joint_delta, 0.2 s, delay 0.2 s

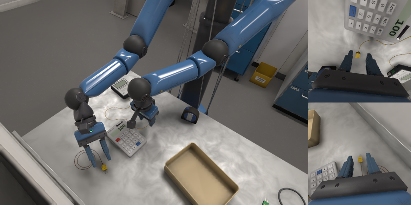R joints 14 41 50 44 -72 108, 749 -235 47, 47 56 -68, 77 -64 0, 40. L joints -37 52 39 5 -104 -160, 525 -148 44, -24 7 -97, -31 -95 0, 40. Torso joints 674. Base. Camera 977 -9 688, -64 -17 -75, -33 94 7

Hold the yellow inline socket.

R497510463507518479500 L502493496498509490500 B500500500
